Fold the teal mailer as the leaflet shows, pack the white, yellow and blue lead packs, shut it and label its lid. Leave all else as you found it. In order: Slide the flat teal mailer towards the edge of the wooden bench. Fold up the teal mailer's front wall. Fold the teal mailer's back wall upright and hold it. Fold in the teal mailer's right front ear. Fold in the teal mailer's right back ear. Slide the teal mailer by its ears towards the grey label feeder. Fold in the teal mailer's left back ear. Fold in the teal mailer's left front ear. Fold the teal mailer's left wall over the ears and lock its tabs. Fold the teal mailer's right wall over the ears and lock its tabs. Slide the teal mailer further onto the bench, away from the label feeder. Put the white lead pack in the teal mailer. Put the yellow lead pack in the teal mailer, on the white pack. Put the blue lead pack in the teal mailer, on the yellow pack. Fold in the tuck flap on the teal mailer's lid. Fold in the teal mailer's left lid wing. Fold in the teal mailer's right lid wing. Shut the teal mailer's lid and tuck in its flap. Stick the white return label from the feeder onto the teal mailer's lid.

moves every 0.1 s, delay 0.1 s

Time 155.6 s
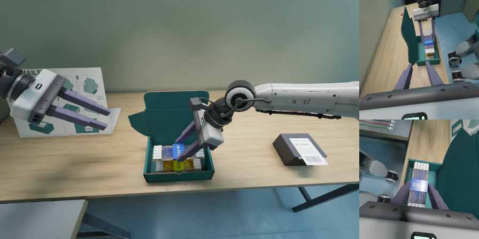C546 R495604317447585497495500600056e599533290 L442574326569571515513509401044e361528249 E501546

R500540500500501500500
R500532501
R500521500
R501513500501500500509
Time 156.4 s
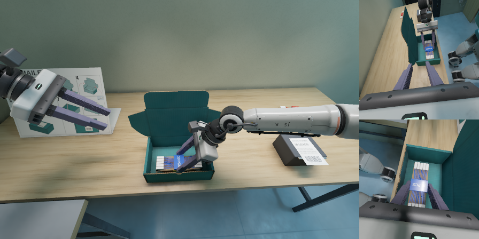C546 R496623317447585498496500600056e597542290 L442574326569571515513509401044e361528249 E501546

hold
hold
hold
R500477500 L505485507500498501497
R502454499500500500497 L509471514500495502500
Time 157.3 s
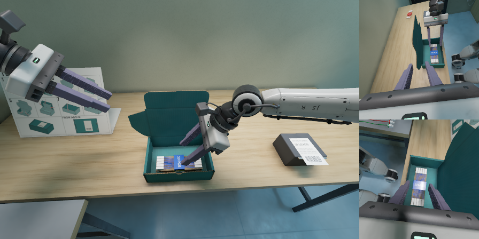C546 R501603315447585499496499600062e605533286 L447560332565573521520510403041e364522255 E501546

R533464509499498506500e525495475 L506480509500497501497e506487508
R531463519500498508497 Le501496501
R530463524500498508500 L500501501500500500497
R529463525499498507497
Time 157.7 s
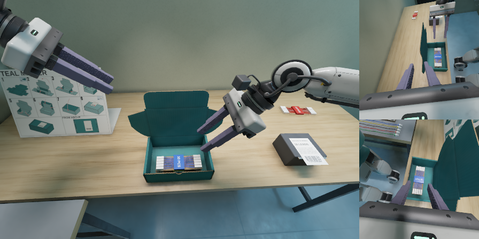C546 R515587318440580498495499600056e616529275 L449551336562575524525510404035e366516259 E501546

R528464526499498507500 L500500500500500500497
R524467528500498508497
R517473530500499508500 L500500500500500500497
R509480532500499507497
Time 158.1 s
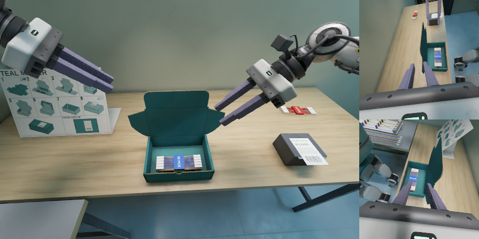C546 R527571329431572495492499600050e618529272 L449551336562575524525510404029e367516259 E501546

R499488535500499506500 L500500500500500500497
R492494538500499505497
R487497540501499506500 L499501500500500499497
R486499541501500506500e467502527
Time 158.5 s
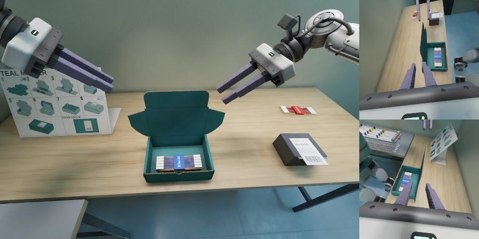C546 R528564345424565493490498599044e610530281 L449551336562575524525510404023e367516259 E501546

R486499541500500505500 L500500500500500500497
R487499538500500505500
R492500524 L500500501500500500497
R498501509501501501500 L500500500
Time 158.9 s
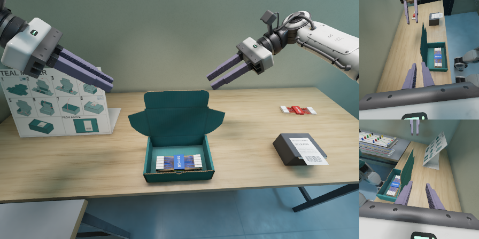C546 R522563362419558492488497599044e592531294 L449551336562574524525510404017e367516259 E501546

L501499499500500500497
R501500500
L500501500500500500497 B499500499
B491500492
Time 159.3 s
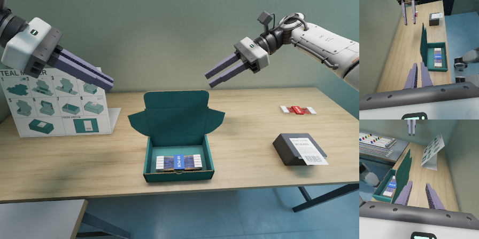C546 R522563364418557493489496599044e590532295 L449550336562574524525510404011e367516259 E501546

L500500500500500500497 B476500480
R502498498 B463501468
B458502464
B463501468
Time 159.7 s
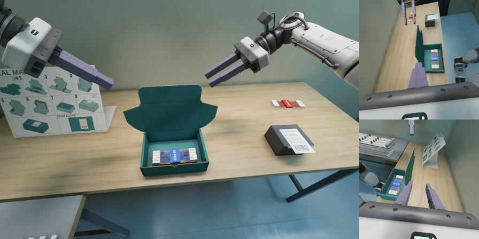C546 R522563364418557493489497599044e590532295 L449551336563574524525510404000e367516259 E501546

B477500480
R498502502 L499501502
hold
hold
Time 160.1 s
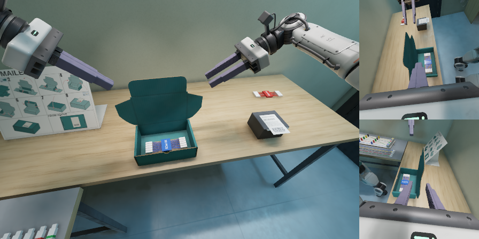C546 R522563364418557493489496599044e590532295 L449550337562574524525511404000e366516260 E501546

hold
hold
hold
hold
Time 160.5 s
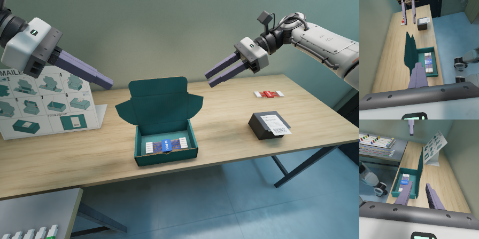C546 R522563364418557493489496599044e590532295 L449550336562574524525510404000e366516259 E501546

R500512499 L515500511
R499524499 L529500521
R500530500 L535501525
R500528500 L534500525
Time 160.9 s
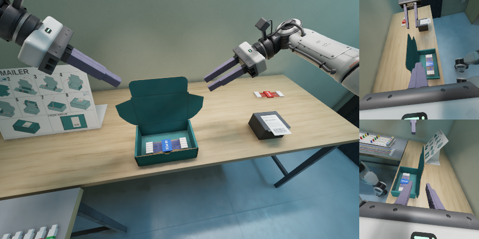C546 R521568364418557493489496599044e591534295 L456551341562574524525510404000e370514265 E501546

R499516499 L534500525
L531500523
L519500514e515493514
R500500500 L506500505
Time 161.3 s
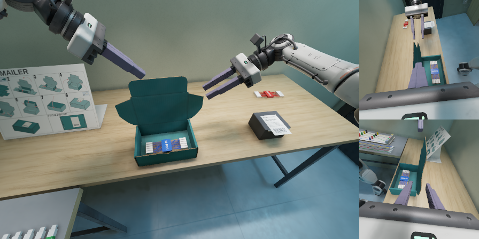C546 R521576363418557493489496599044e591538294 L470551352562575523525510404000e381510278 E501546

hold
hold
hold
hold
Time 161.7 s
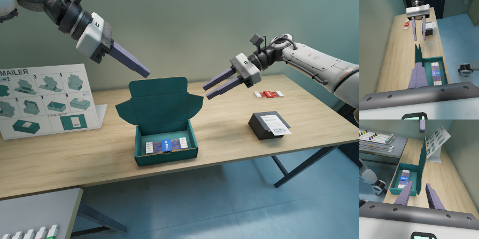C546 R521576363418557493489496599044e591538294 L472551353562574524525510404000e383509279 E501546

R481513498 L499502521
R462527496500499500471 L498506540
R456532496 L499516531
R461528497 L499522512
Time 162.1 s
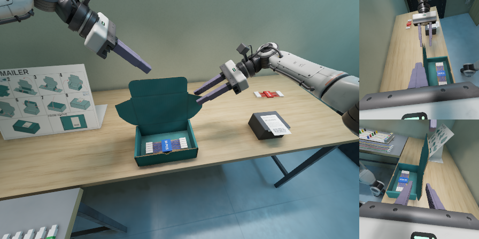C546 R511584362418557492488497599044e588541295 L471553363562574524525510404000e387510284 E501546

R471520496500501500500 L499523501
R481513498 L500523499
R491507499 L501515499
hold
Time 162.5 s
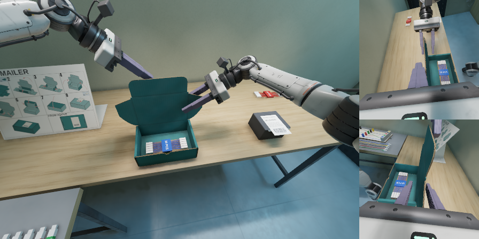C546 R499592361418557492488497599044e583546297 L472563364563574524525510404000e388515286 E501546

L500500499
R501500500500500500461
hold
R500500501
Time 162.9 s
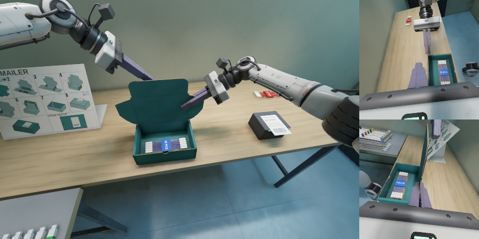C546 R499592361418557492488497599003e583546297 L471563364562574524525510404000e387516286 E501546

hold
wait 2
L500500498
L503501484e492495491
L505503470e485492483
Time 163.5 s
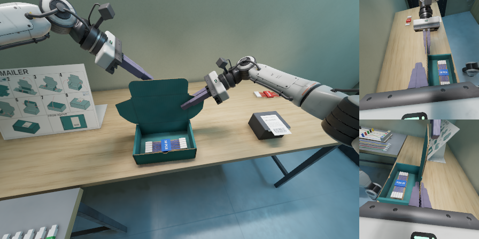C546 R499592361418557492488497599002e582546297 L472563364562574524525510404000e387515286 E501546

L505508465e484496483
L506514467e485502485
L506523470
L505530475
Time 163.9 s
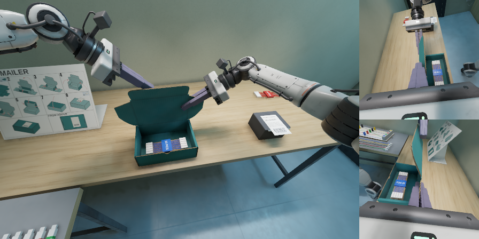C546 R499592361418557491486495599003e583546297 L473565352562574526526512404000e380513279 E501546

L503534482
L502535489
L500529497
L499525502
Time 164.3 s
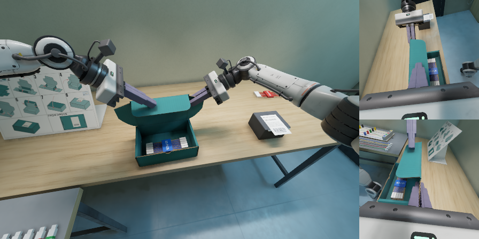C546 R499592361418557491486495599003e582547297 L475576345563573526526512404000e378517277 E501546

L498519507
L495516505
L483509490500500498500
L468503476501499496500
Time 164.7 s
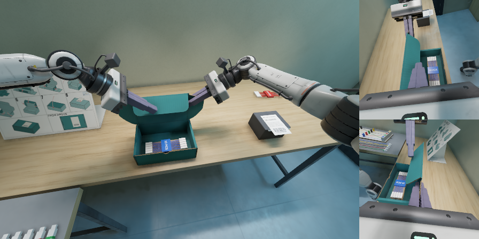C546 R499592361418557492488497599002e582546297 L474583346563574525525511404000e378520279 E501546

L455504478501499497500e470513458
L449509489500500499500e478513464
L446512496e483513468
L447513500e487512473
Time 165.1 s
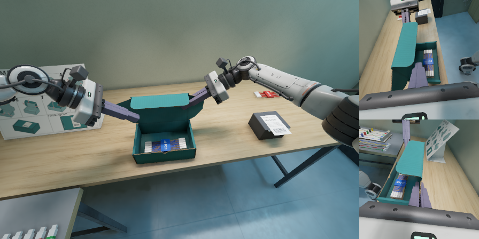C546 R499592361418557493489497599002e583546297 L457586338566570526526511404000e366526262 E501546

L451514509e494509487
L457516520e501504503
L466516533
L476514540
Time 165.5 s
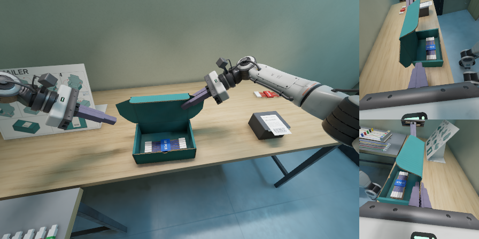C546 R499592361418557493489497599002e583546297 L435592342566570526526510404000e363530256 E501546

L493510536
L510506528
L524503517
L528502508501499500540
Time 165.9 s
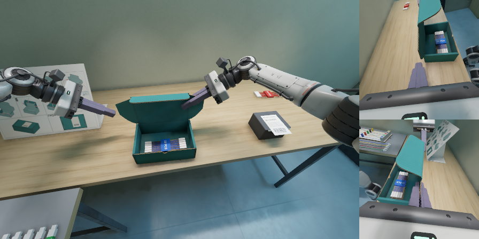C546 R499592361418557493489497599002e583546297 L431597357566571525526510404000e370532269 E501546

L518501502501500500540
L506500501500500500540
L501500500500500500540
L501500499500500500537
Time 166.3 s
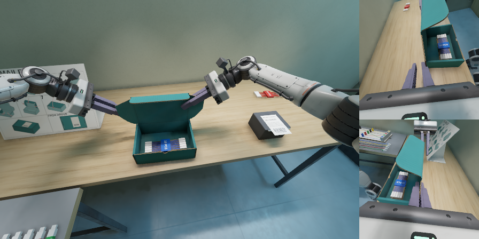C546 R499592361418557492488497599002e583546297 L439597359566570526526510404028e372531273 E501546

hold
hold
hold
L502502497
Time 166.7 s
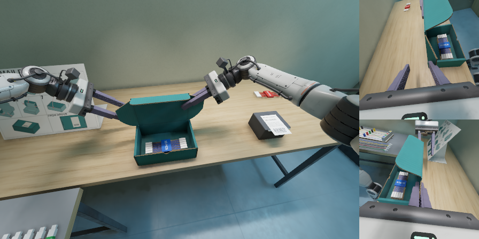C546 R499592361418557491487497599002e582546297 L439597359566570526526511404064e372531273 E501546

L512502489498502500500
L523502481496503499500
L530501484496504499500
L531500490496505499500e510497514
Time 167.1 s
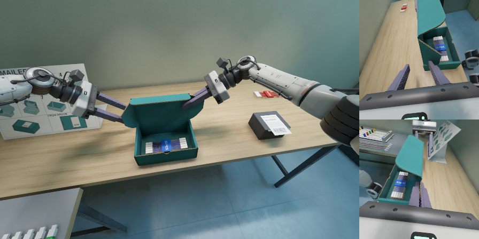C546 R499592361418557491487497599002e582546297 L445597355567571522524507403064e372531272 E501546

L531499496496504499500e512495515
L530499502e513497516
L529499506500500499500e512499514
L526500505e511497512
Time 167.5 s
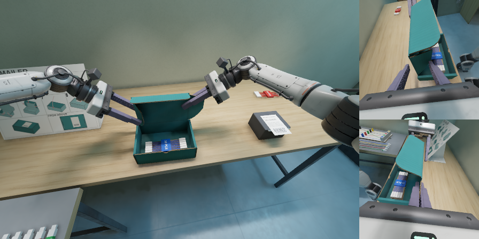C546 R499592361418557492489497599002e582546297 L458597354568571516519503402065e377530278 E501546

L516500503e507497507
Le502500502
hold
L499500500500500500460
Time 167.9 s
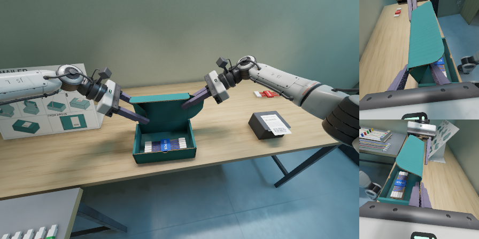C546 R499592361418557493489497599002e583546297 L464597355569571516519504402065e380529282 E501546

L500500500500500500460
L500500500500500500460
L500500501500499500460
L499500501500499500461
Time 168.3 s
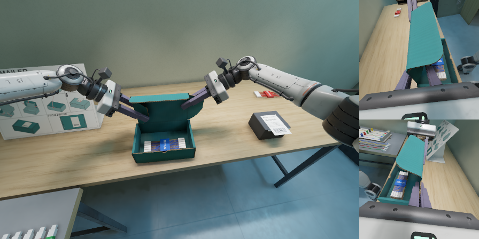C546 R499592361418557492488496599002e583546297 L464597355569571516519504402027e380529282 E501546

L499500500500500500500
L499500501
hold
hold
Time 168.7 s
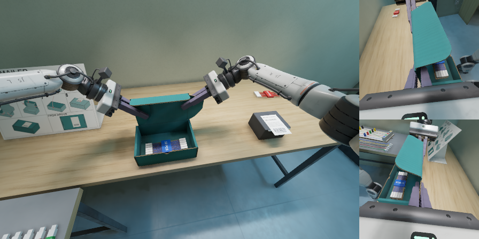C546 R499592361418557491486496599002e581546297 L464597354569571514517503402010e380529282 E501546

hold
hold
L498500502
hold
hold
R501500502500502500521
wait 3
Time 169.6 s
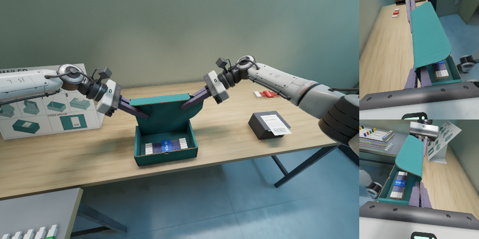C546 R499592361418557491486496599002e581546298 L464597354569571514517503401010e380530283 E501546

R500500500
hold
R512500502501502497500
R535498506503503494500
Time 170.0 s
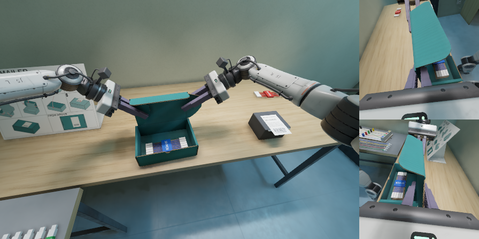C546 R499592361418557492488497599024e582546297 L463597355569571516519503402009e380529282 E501546

R553496510504504492500e527483490
R557497510505504491500
R546502515504503491476
R529513523503502494500
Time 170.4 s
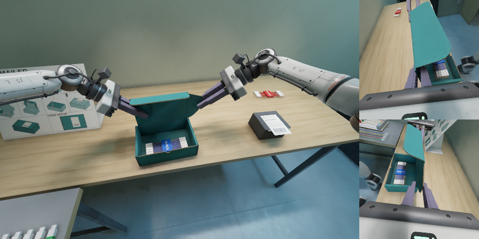C546 R519590365425566500493492599023e592540293 L463597355569571516519503402009e380529282 E501546

R508518522501501497500
R490515512500500498500 L500500501
R478508503
R474503498
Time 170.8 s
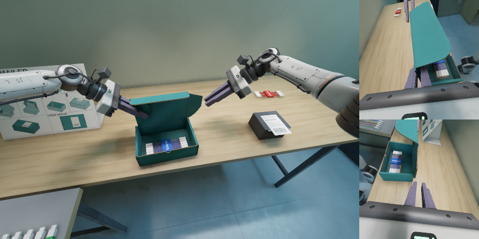C546 R524596372429571503494490599005e585542297 L463597355569571516519503402009e380529282 E501546

R479501496501500500540
R490500498500500500540
R498500500500500500540
R499500500500500501540
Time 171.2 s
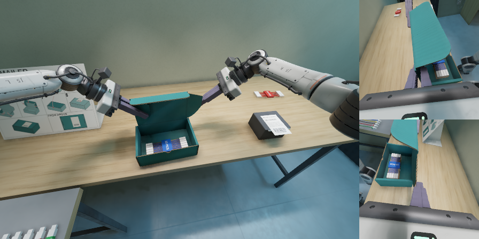C546 R516597372430571503494490599000e583542297 L463597355569571516519503402009e380529282 E501546

R500500500500500501540
R500501499500500500539
R500501499
hold
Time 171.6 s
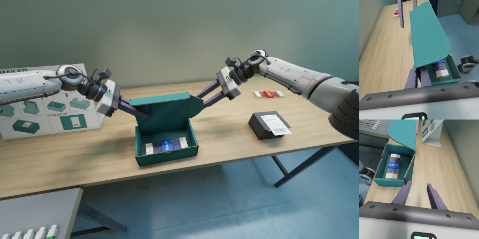C546 R516597372429570503494489599063e583542297 L464597355569571515518504402009e380529282 E501546

R497502492499499500500
R490502480497497500500
R481501474496495499500
R476500476495495499500
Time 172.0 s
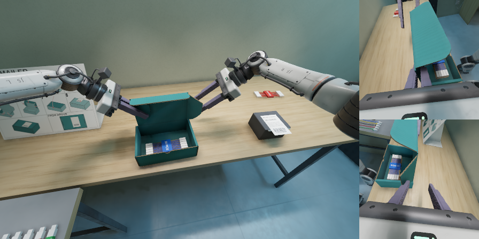C546 R514597368429570501493491599063e586542296 L463597355569571515518503402009e380529282 E501546

R474500483495496500500
R473500490
R479500495
R490499498
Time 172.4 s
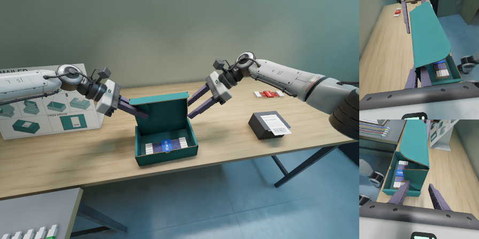C546 R504597361430571494488497599064e583542298 L463597355569571516519503402009e380529282 E501546

hold
hold
R499500501500500500460
R499500501500500500460
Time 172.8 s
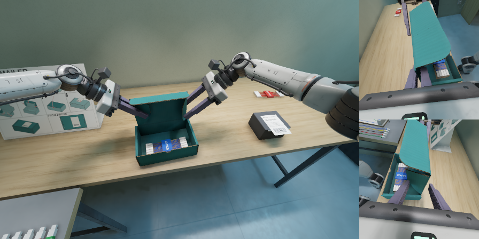C546 R501597361430571493487497599064e582542298 L463597355569571516520503402009e380529282 E501546

R500500500500500500460
R500500500500500500460
R500500500500500500469
hold
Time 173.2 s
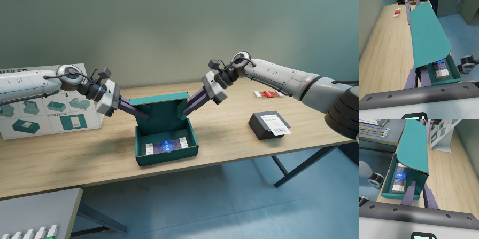C546 R501597361430571493487497599025e581542298 L463597355569571515519503402009e380529282 E501546

hold
hold
hold
hold
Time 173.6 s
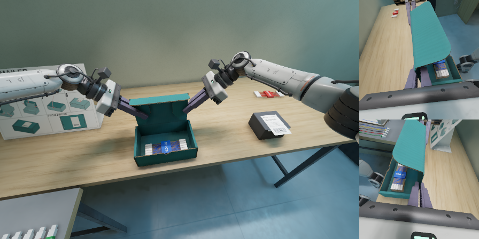C546 R502597361430571493486496599005e581542298 L464597354569571513516503401009e380530282 E501546

hold
hold
L499500504501496500510
L499500504501496500509
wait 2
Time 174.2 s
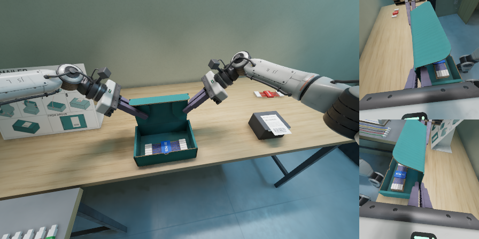C546 R501597361430571493486496599005e581542298 L463597354569571514516503401011e380530282 E501546

hold
hold
hold
hold
L493501497
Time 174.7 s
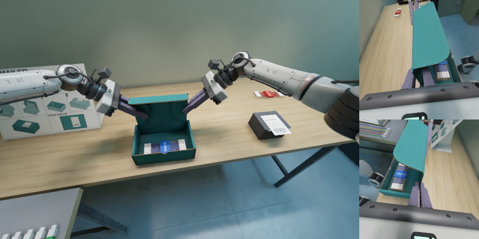C546 R501597361430571493486497599004e581542298 L463597355569571516519504402019e380529282 E501546

L481501494
R501501500500502501540 L477500493500499500527
R502500498500502501540 L486500495
R503500497499502500540 L496500497
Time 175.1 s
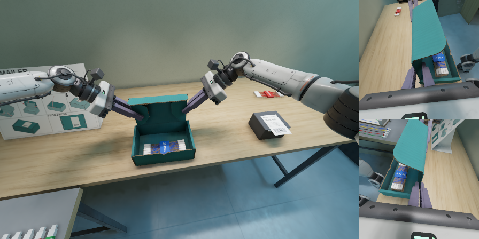C546 R501597360430571493486496599004e582542298 L458597353569571516519504402019e377530279 E501546

R503500498499502500540 L500501497
R502500495500501500540 L500500495
R501500491500500500521 L501500491
R501500491500500500507 L502500491500500500506
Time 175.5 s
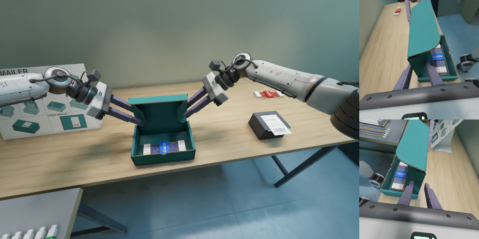C546 R502597358430571493487497599044e585542297 L457597351569571517520504402046e375530277 E501546

hold
hold
hold
hold
